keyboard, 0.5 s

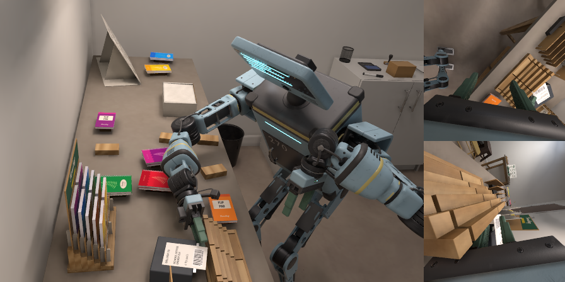R 55 801 742, 34 24 -91, 9 -97 -22, 23. L 309 704 799, -17 98 -14, -75 -22 -62, 70. Base. Camera 882, 6 53 84, 99 -10 0

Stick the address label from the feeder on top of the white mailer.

R> d1 f1 s2 x23
